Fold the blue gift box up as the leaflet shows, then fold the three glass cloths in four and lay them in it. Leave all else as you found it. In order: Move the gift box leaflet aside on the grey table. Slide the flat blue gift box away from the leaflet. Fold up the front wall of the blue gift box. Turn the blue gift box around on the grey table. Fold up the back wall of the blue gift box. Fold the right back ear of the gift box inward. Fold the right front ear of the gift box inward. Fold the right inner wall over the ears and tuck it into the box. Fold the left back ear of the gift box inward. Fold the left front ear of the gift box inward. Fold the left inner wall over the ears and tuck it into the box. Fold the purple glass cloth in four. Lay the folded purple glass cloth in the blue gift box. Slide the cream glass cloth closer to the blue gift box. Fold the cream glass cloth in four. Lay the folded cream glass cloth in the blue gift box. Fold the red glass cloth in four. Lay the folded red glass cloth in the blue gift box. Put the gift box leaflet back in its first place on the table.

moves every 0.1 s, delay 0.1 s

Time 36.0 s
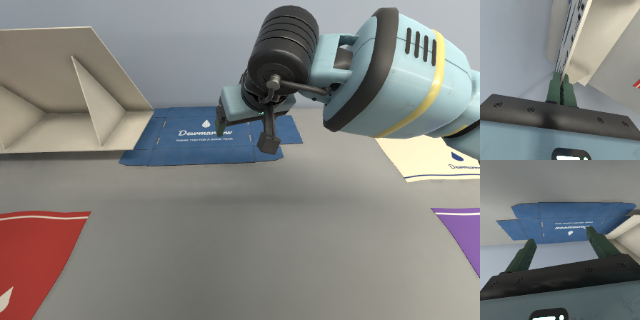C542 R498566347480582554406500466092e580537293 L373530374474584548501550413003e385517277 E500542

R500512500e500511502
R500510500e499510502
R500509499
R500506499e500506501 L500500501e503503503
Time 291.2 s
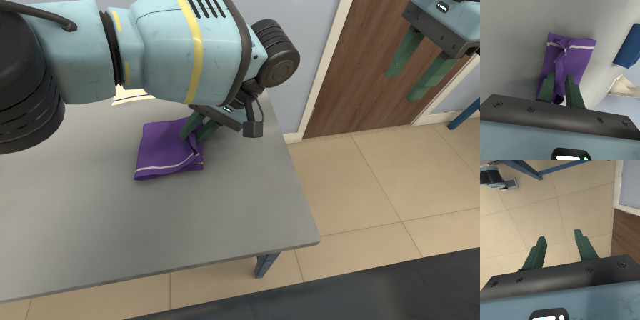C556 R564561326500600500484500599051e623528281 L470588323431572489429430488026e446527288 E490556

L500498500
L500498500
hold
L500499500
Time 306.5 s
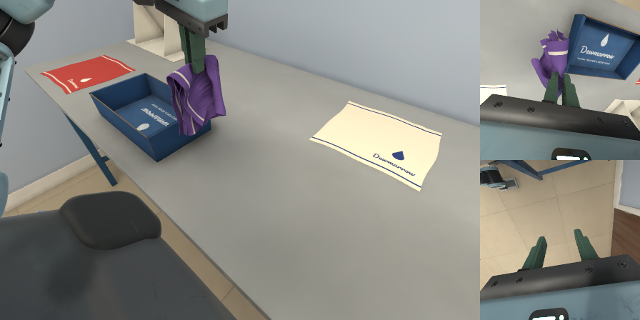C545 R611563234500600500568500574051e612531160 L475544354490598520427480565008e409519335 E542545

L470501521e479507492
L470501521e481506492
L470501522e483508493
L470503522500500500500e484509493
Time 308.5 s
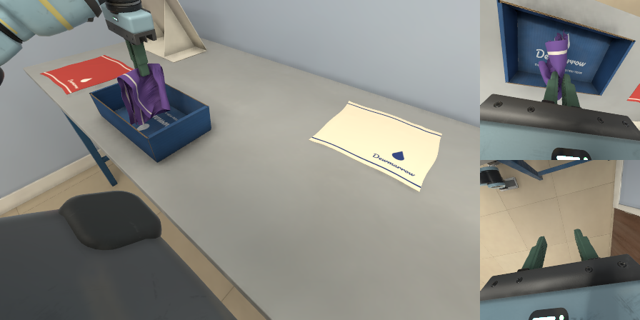C545 R611564234500600500568500574051e612531160 L440559382493600505426491567008e392533329 E542545

hold
hold
hold
hold
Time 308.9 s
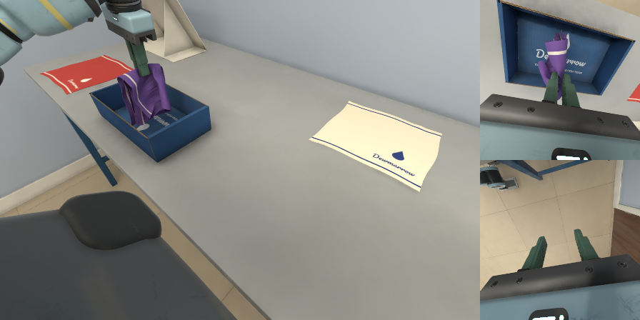C545 R611564234500600500568500574051e612531160 L440559382493600505426491567008e392533329 E542545

hold
hold
hold
hold
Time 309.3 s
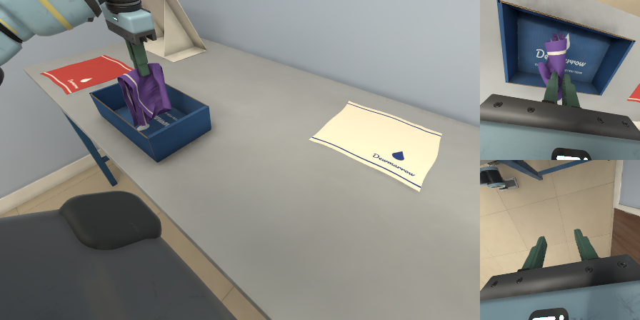C545 R611564234500600500568500574051e612531160 L440559382493600505426491567008e392533329 E542545

hold
hold
hold
L499504500499500499500
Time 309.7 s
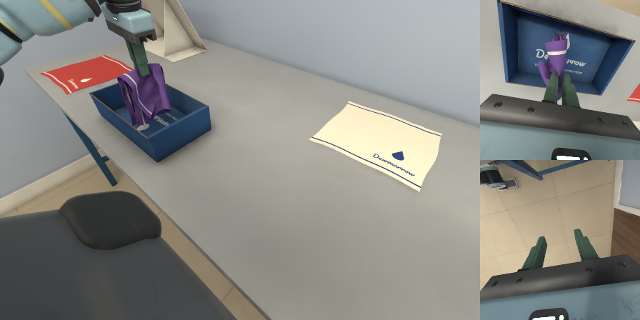C545 R611564234500600500568500574051e612531160 L440559382493600505426491567008e392533329 E542545

L497508500498500498500
L496512501498500497500
L495514501497500496500
L494514503497500496500
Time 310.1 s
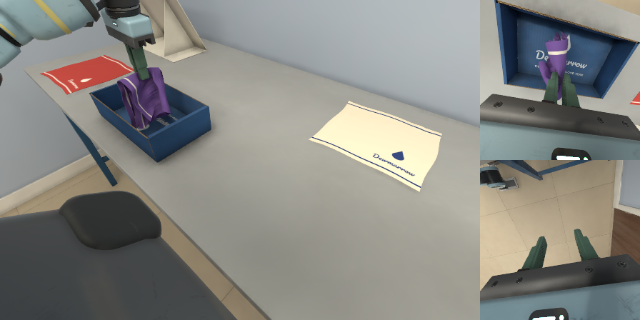C545 R611564234500600500568500574051e612531160 L438562382496600503426495567008e390535329 E542545

L492513505498500498500
L491512507
L491511508
L490511509
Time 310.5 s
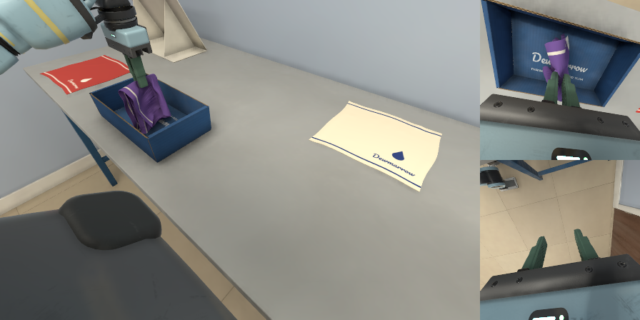C545 R611564234500600500568500574051e612531160 L435568384499600500426500567008e388537327 E542545

L490511509
L491511508
L491512508
L491512508
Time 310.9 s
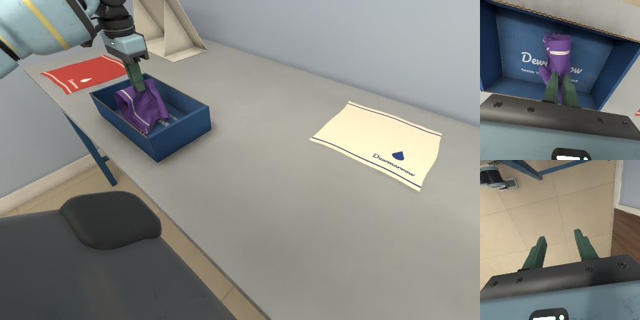C545 R611564234500600500568500574051e612531160 L431573388499600500426500567008e388538327 E542545

L491512508
L491512508
L491512509
L491511509
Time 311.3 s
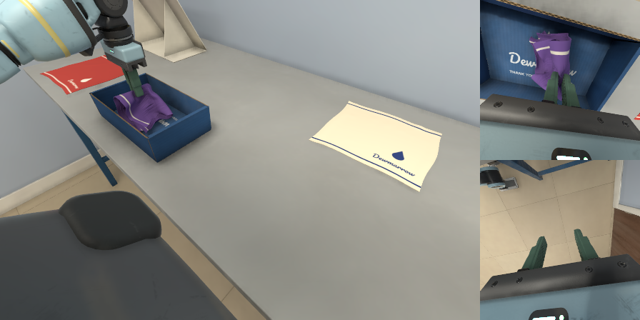C545 R611564234500600500568500574051e612531160 L427578391499600500426500567008e388539327 E542545

L491511508
L491512508
L491512508
L491511509500500499500
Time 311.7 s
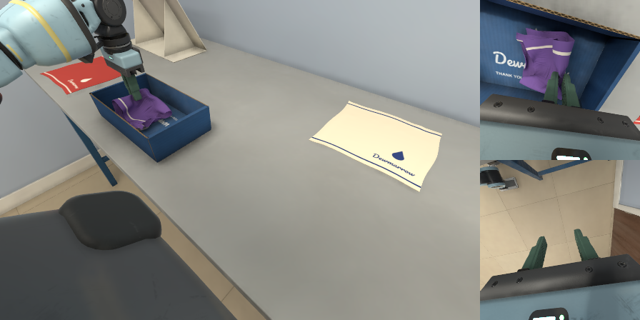C545 R611564234500600500568500574051e612531160 L423583395499600500426499568008e388539327 E542545

L491511509
L491512508
L491511507
L493508507
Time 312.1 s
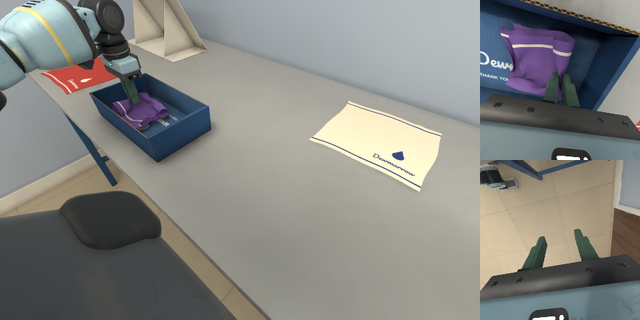C545 R611564234500600500568500574051e612531160 L419588399500600499426500568008e389540328 E542545

L496506505
L498503502
hold
hold
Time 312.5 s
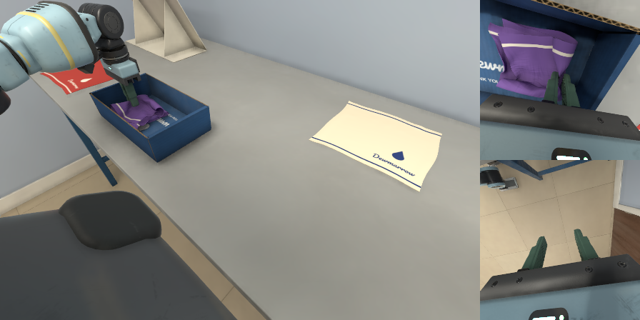C545 R611564234500600500568500574051e612531160 L417591401500600500426500568008e390540329 E542545

hold
L500500500500500500511
hold
hold
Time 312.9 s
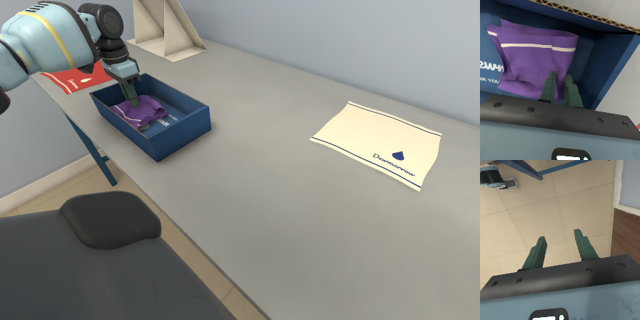C545 R611564234500600500568500574051e612531160 L416591401500600500426500568020e390540328 E542545

hold
L500500500500500500510
L500499500
hold
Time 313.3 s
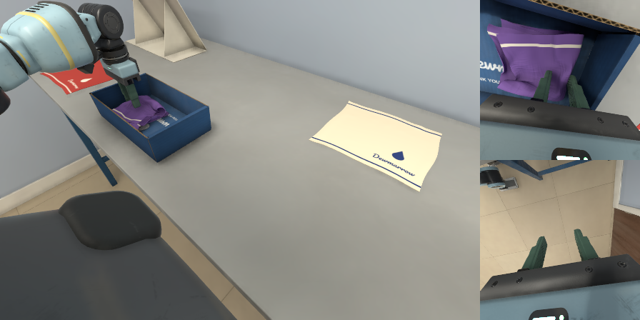C545 R611564234500600500568500574051e612531160 L416591401500600500426500568029e390540329 E542545

hold
L500499500
L500498500
L500495500500500500503
L500491500
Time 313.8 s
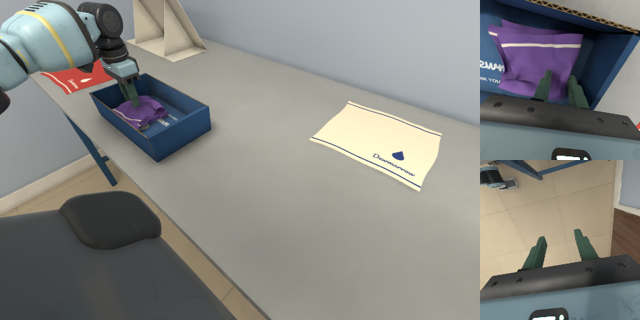C545 R611564234500600500568500574051e612531160 L416590401500600500426500568029e390540328 E542545

L500487500
L500483500
L501480499
L502476498
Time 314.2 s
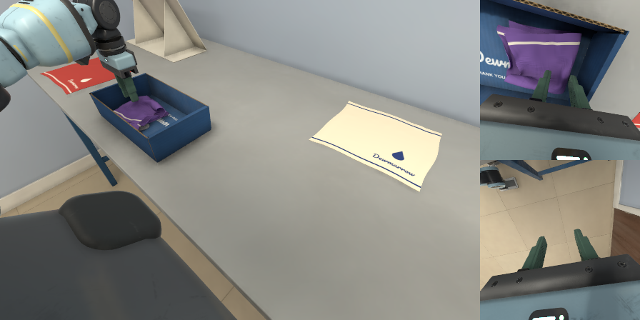C545 R611564234500600500568500574051e612531160 L416585401500600500426500568032e390539329 E542545

L503474497500500500505
L504473496
L507474494500500501509
L510476491e502491500
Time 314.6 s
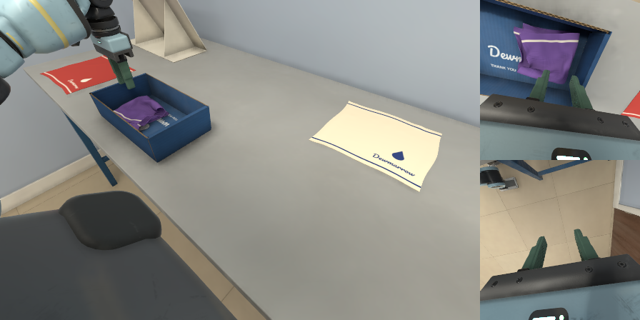C545 R611564234500600500568500574051e612531160 L418574399500600500426500567037e391537329 E542545

L512480489500500500504
L514485488
L513491488
L511494490
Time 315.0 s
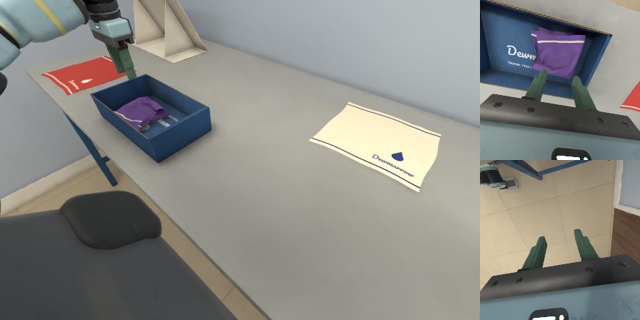C545 R611564234500600500568500574051e612532160 L423565395499600500426499567045e391535329 E542545

L507497494
L503499497
hold
hold
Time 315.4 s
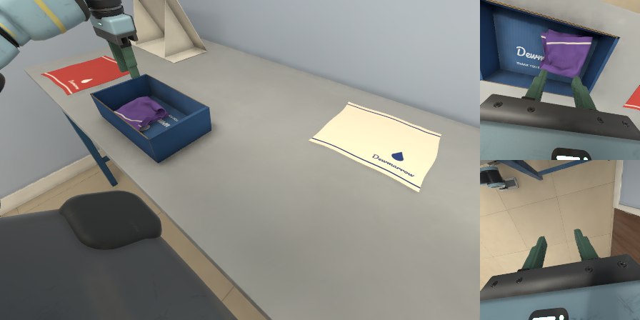C545 R611564234500600500568500574051e612532160 L426564392500600500426500567045e391535329 E542545

E498500
E482503
E453508
E423514
E407517
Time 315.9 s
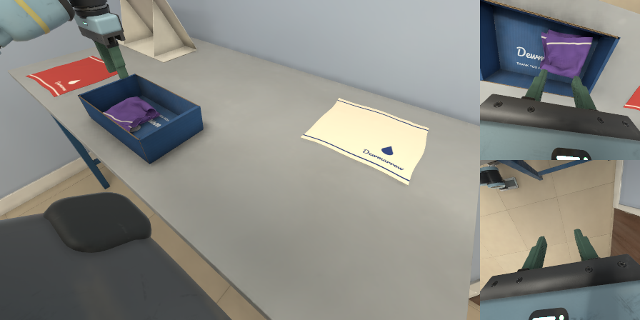C546 R611564242500600500562500578051e617531169 L415563387500600500422500562045e384535321 E538546

E412516
E437511
hold
hold
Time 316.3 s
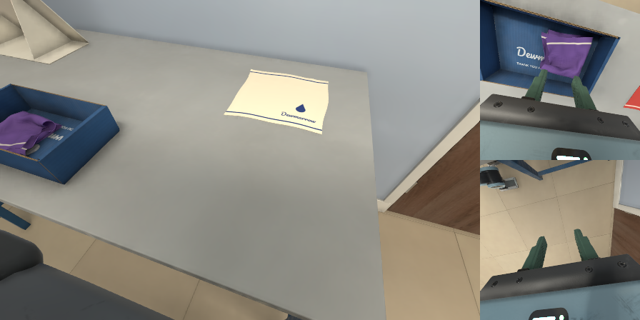C550 R599563284500600500530500595051e631530217 L364562348500600500404500529045e359534276 E517550

hold
hold
hold
hold
R495500505 L509500501500503500500
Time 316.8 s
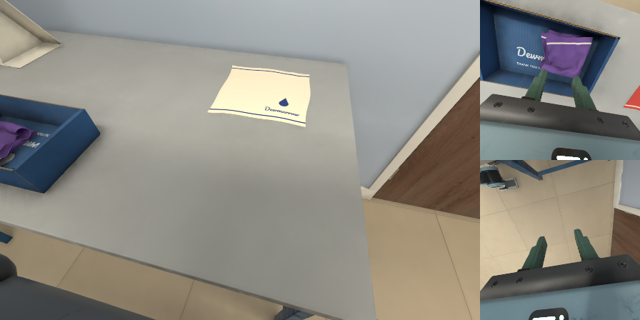C550 R596563289500600500525500597051e631530224 L359562342500600500403500525045e357534269 E514550

R489501511501500500497 L520500502501506500500
R483502517502500499500 L531500503502509500500
R479502521503500499500 L538500503502511500500
R477502522 L541499503502512500500
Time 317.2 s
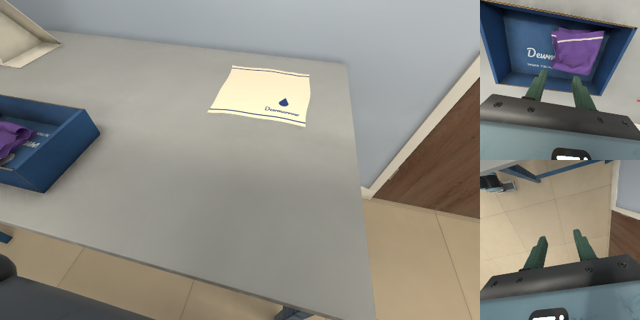C550 R591563294501600502525498597048e630530229 L369562342500600502406499535045e357534270 E514550

R478502522502500500500 L541499503503512500500
R478503523503500500500 L541500503503512500500e505495506
R477503522503500500500 L541500503502512500500e506493508
R478502522502500499500 L541499504502512500500
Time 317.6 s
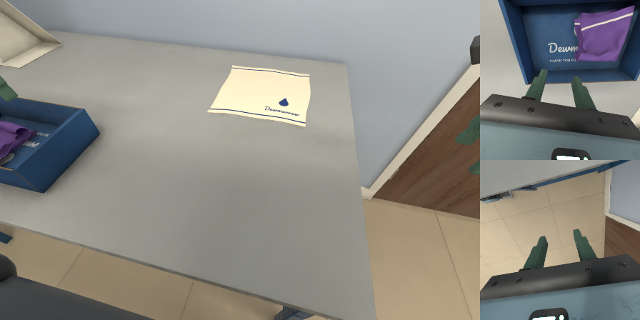C550 R581564304501600505525495597048e624529239 L387562343500600506414497552045e359532272 E514550

R478501523502500499500 L541499504502512499500
R478502522503500500500e484494519 L541499503503511499500
R478503522503500500500e484495519 L541500503503512500500
R478502522503500499500 L541500504503512500500
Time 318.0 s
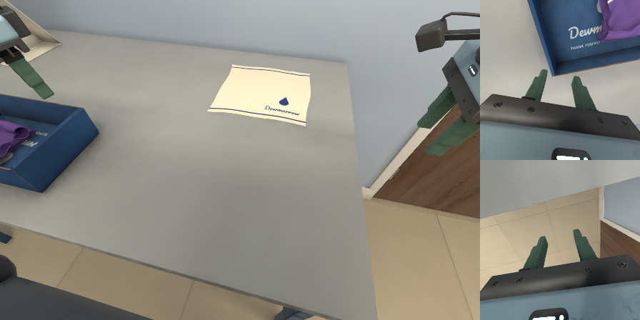C550 R571565314502600508525491596048e617527249 L405561344501600509425495566045e363530278 E514550

R478503523503500499497 L541502506502513500500
R479504523 L539504511502513501500
R480505524503500500500 L537507515503514501500e519494520
R482506525504500499500 L536509518504515502500e520493519
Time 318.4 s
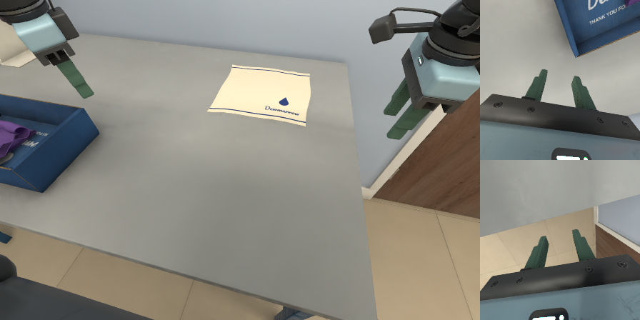C550 R562566324503599512525488596045e609527258 L423562348502599513440491579045e369527286 E514550

R484507525504500499500 L535510519504515502500
R484508526503500499500 L535510520504515502500
R484508527503500499500 L535511520504515502500
R484508527504500499500 L535511520504515502500
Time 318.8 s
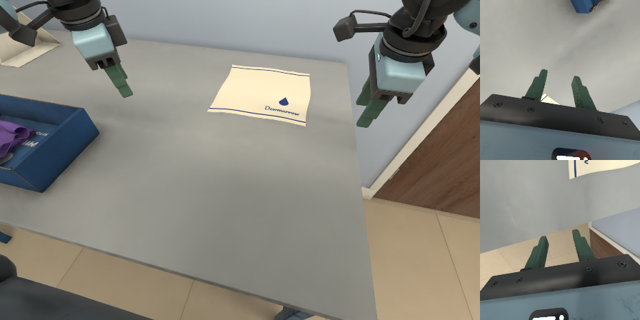C550 R554569336505599516525483595045e600527266 L439566357502598518460485590045e379525295 E514550

R485509526504500499500 L534510520504515502500
R485509526504500499500 L535510520504515502500
R484508526504500500500 L535511520504515503500
R484508526504500500500 L535511520504515503500e531500515
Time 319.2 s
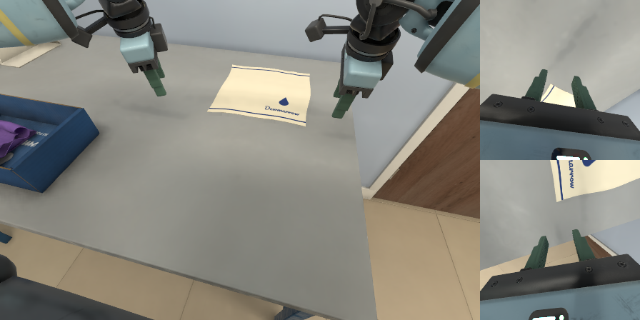C550 R548573348506597522525477594045e590529272 L454571365504597522483479596045e392526303 E514550

R485508526504500499500 L535511520504515502500
R485508526504500499500 L534510520504515502500
R484510526503500499500 L534511519504515502500
R486513525503500499500 L534512519504514502500
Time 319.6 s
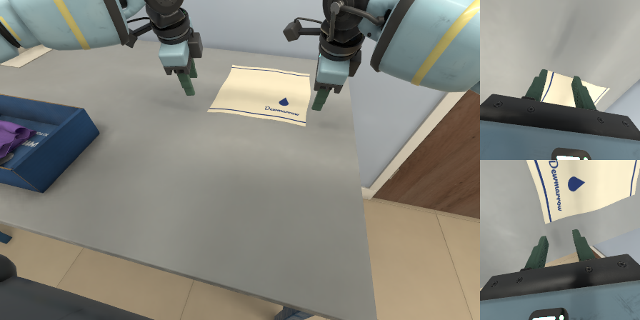C550 R541577359507596526525473593045e578531278 L470576374505596527506473596045e406528309 E514550

R487516522503500499500 L533516519503513502500
R490521519 L529523517502509501500
R492524515 L522527515502505500500
R495520510501500500500 L514525511e520510504
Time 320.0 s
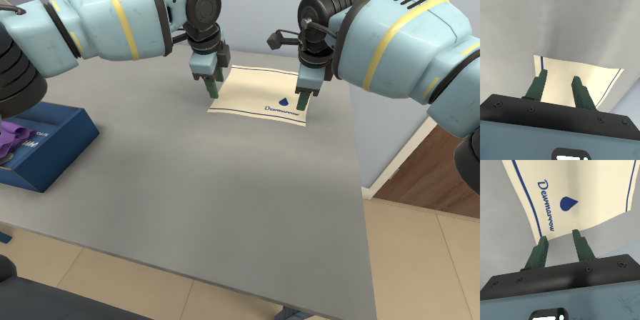C550 R536585369508595529524470592045e563535281 L483584382507595529523470593045e421532313 E514550

R497514506 L509519506
R499507503 L504508502
L501502501
L499500500500500500500
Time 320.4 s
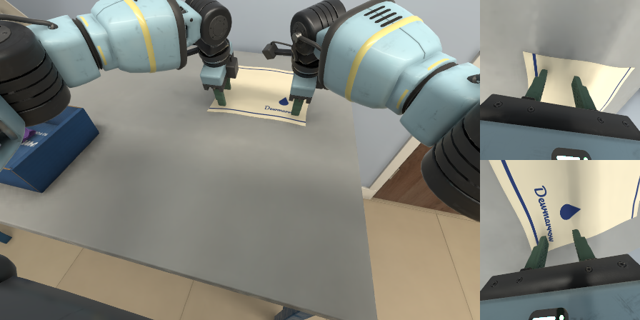C550 R535590371508595530524469592045e557539282 L486591384508595530524469592045e427536314 E514550

hold
L500500500
R500501500 L500501501
R500502501 L500502501
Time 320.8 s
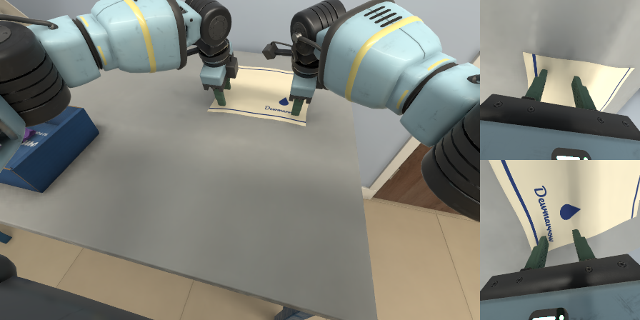C550 R535590371508595530524469592045e557539282 L486591384508595530524469592045e427536314 E514550

R500502501
R500502500 L500502500
R500502500 L500502500
R500502501 L500503501
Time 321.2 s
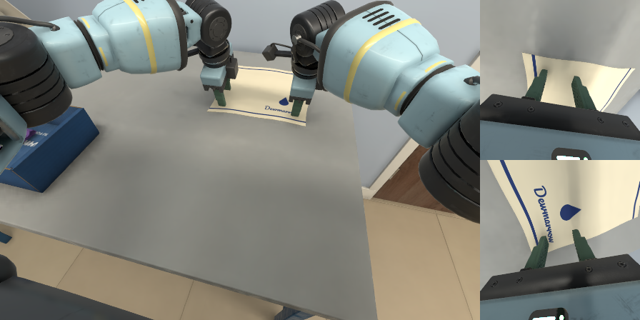C550 R535591371508595530524469592045e556539282 L486591384508595530524469592045e427536314 E514550

R500502501
L500503500
R498502498 L498503497
R496503495 L496503494
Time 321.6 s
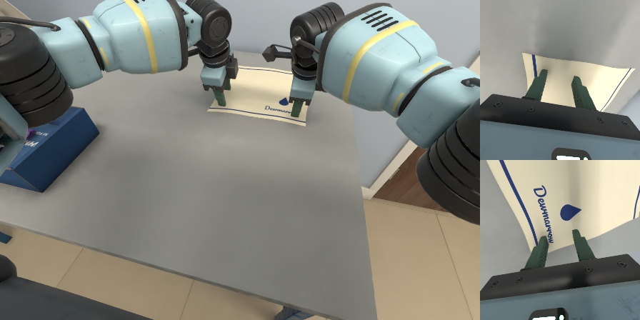C550 R535592371508595530524469592045e556540282 L486591384508595530524469592045e427536314 E514550

R493503491 L493503491
R492504489 L490504489
R490505488 L490505488
R490506488500500500503 L490506488
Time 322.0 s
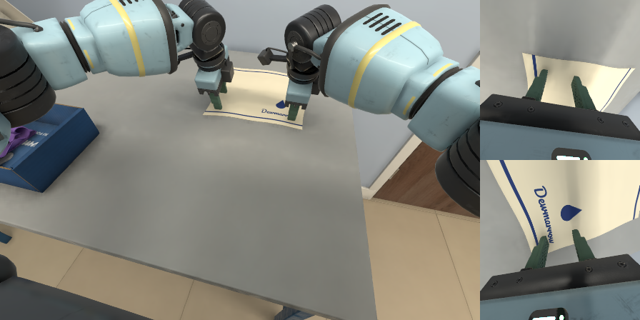C550 R532592367508595530524469592044e561539282 L483592380508595530524469592045e422536314 E514550

R490506487500500500503 L490506488
R491507487 L489507487
R490508487 L489507487
R490508487 L489508487500500501500
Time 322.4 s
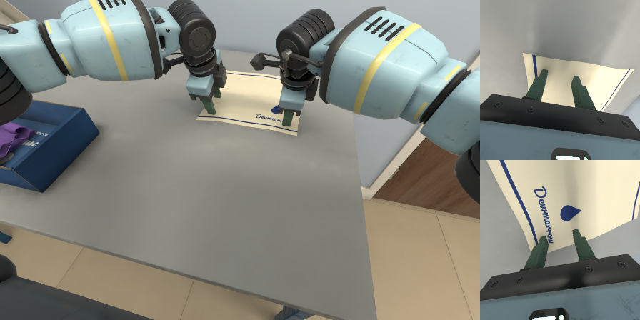C550 R528592362508595531524468592046e566539281 L479592375508595530524469592044e414536313 E514550

R490508487 L489508488
R490508487 L489508488
R490508487 L489508487
R490509487 L489508487
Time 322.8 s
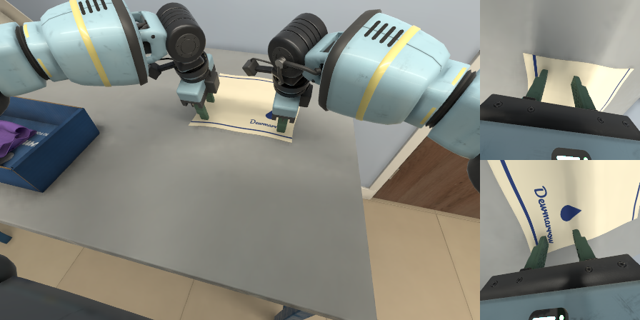C550 R523592357508595531524468592046e568539281 L475592370508595530524469592044e408536311 E514550

R490509487 L489508487
R490509486 L488508487
R490509486 L488509487
R490509487 L489509487
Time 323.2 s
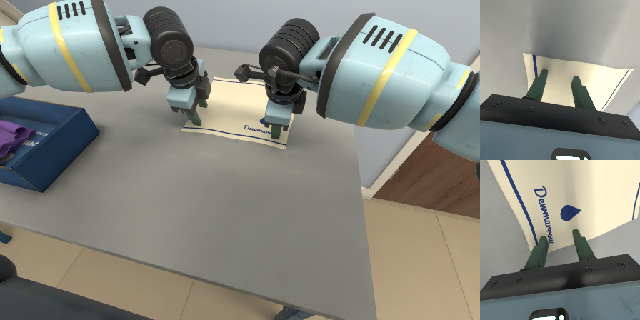C550 R519592351508595531524468592046e570538281 L471592364508595530524469592044e401536309 E514550

R490509487 L489509487
R490509486 L489509486
R490509486499499500500 L489509486
R491509486 L490509486
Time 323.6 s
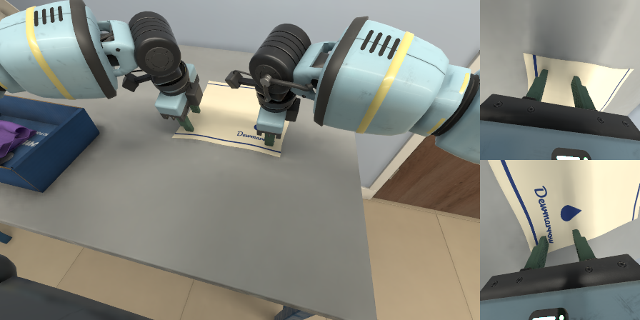C550 R515592345508595531524468592045e571538280 L467592358508595530524469592044e395536306 E514550

R492508485 L491509485
R492509485 L491509485
R492509485 L491509485
R493509485 L492509485
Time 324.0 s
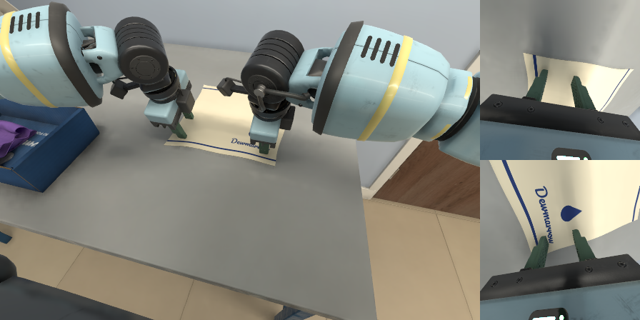C550 R512592339507595530524469592045e572538280 L464592352508595530524469592044e390536304 E514550

R494509485 L492509484
R495509484 L493509484
R495509484 L494510484
R496509484 L494509484
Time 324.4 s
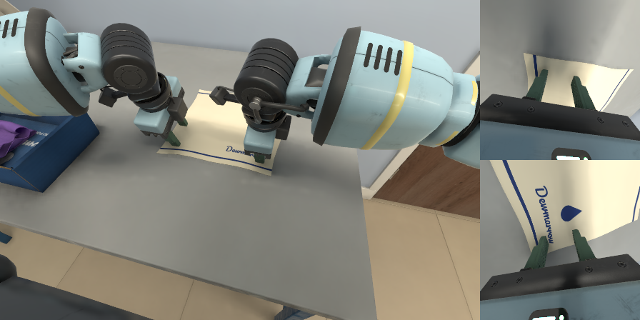C550 R509592332507595530524469592045e573537280 L461592346508595530524469592044e386536301 E514550

R496509484 L494509483
R496509483 L494509483
R496509483 L495509483
R496509484 L495509484
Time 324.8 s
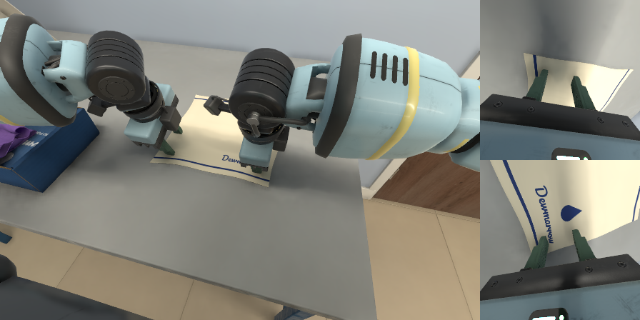C550 R507592326507595531524469592045e574537280 L459592339508595530524469592044e382537299 E514550

R496508484 L495509484
R496509484 L495509483
R497508487 L495509486
R498508491 L496509490
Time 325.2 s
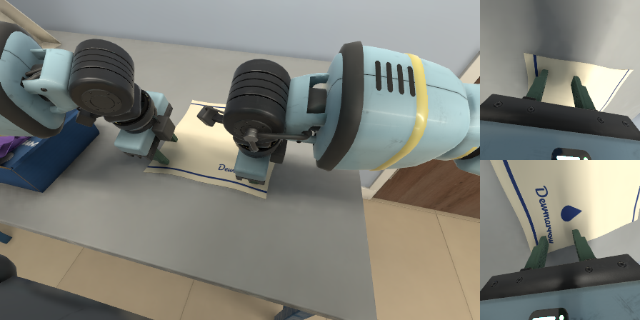C550 R505591319507595531524469592045e575537279 L458592333508595530524469592044e379537296 E514550

R499508495
R500508498
hold
hold
R501502501 L499503499500500501500
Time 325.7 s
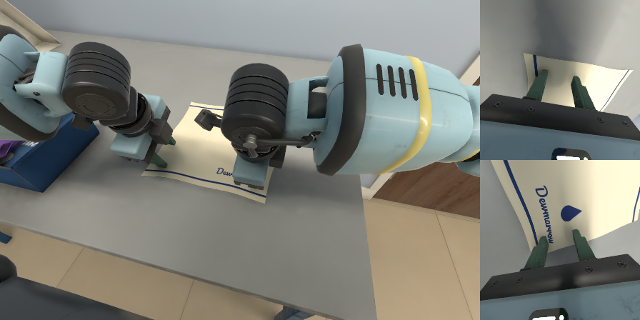C550 R505591317507595530524469592046e575537279 L457592331508595530524469592044e378537296 E514550

R501496502499501499500 L499496500499500501500
R503487506497501500500 L500487505498500501500
R505481509495500501500 L501481509496500501500
R508486513492500502500 L502485512492500502500
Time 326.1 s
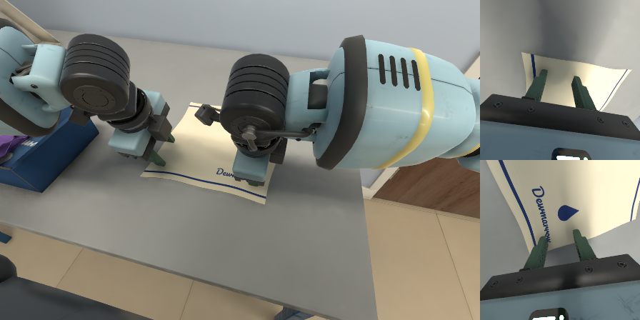C550 R506589318508596528524471593047e575536279 L457589331507596528524471593045e379536296 E514550

R510492515490500502500 L502491516490500502500
R510495516490500502500 L503495518490500502500
R509496517490500503500 L503496518490500503500
R510499518490500503500 L503499519490500503500e520495512
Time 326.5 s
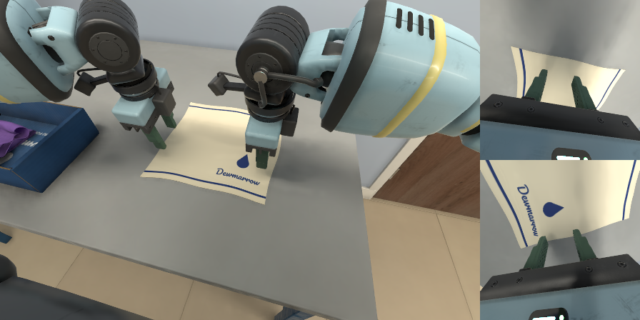C550 R510584324505599514525485596047e574535279 L458584338504599515525485596045e385534300 E514550

R510502519491500502500 L503502521490500502500
R507503516493500502500 L503503518493500501500
R505503511496500501500 L502503512495500501500
hold
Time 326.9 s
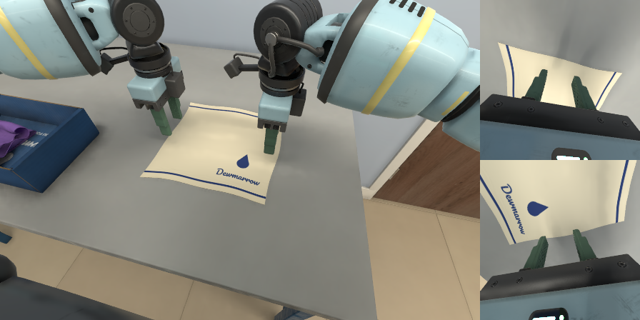C550 R514584332501600500526499597047e570536280 L459585346500600501525499597045e394533305 E514550

R501501502500500500500 L500501501
hold
R500500500
hold
